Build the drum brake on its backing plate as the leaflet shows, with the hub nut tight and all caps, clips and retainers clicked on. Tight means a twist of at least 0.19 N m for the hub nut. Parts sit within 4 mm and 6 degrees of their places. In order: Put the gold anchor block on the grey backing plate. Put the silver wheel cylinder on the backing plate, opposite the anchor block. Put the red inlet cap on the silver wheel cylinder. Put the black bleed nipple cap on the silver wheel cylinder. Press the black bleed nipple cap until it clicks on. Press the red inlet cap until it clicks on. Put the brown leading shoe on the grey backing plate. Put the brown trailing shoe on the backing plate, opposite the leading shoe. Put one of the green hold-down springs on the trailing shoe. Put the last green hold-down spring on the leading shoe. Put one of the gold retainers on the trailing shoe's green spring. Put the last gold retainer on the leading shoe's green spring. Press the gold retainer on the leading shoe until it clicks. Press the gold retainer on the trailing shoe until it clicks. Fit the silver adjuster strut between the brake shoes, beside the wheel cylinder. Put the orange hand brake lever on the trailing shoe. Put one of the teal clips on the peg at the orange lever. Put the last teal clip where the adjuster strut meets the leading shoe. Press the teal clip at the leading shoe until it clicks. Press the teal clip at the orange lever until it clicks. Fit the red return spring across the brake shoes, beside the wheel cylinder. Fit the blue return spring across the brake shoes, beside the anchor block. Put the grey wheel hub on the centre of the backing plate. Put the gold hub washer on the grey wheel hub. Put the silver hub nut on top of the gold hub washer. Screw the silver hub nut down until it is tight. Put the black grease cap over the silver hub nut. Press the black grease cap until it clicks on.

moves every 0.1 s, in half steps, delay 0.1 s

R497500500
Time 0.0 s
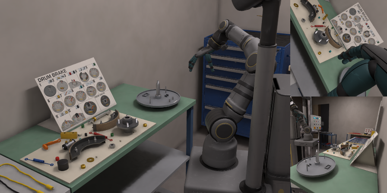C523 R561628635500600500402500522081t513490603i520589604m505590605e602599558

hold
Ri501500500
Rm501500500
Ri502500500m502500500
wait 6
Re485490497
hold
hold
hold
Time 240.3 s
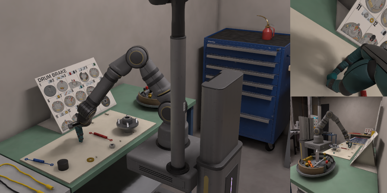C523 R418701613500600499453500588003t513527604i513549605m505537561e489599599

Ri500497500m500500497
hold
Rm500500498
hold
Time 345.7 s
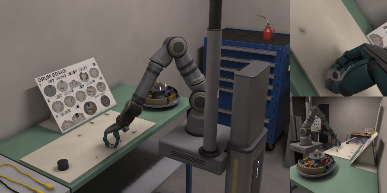C523 R457700597500600499405500532020t513525604i520558605m505557605e529595617

hold
hold
R492470506
R481446515500496500500
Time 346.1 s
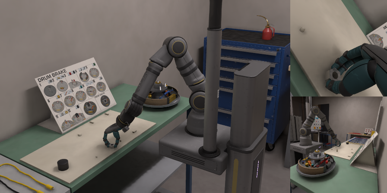C523 R457700597500600499405500532020t513525604i520557605m506557605e529595617

R452430536500492500500
R426432564500486500500
R408442590500482500500
R404450611500482500500
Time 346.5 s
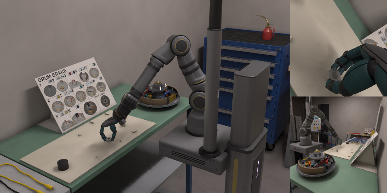C523 R452692601500600500404500529020t513525604i520557605m506557605e532594619

R413456627500482503500
R424460638500482503500
R442464648500482503500
R458466653501482502500e507536608
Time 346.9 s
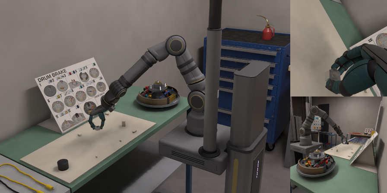C523 R438686618500600500402501520020t513525604i520557605m506557605e529596628

R486468657501484502500
R513468656501484502500
R539470654500484503500
R556470649500484503500
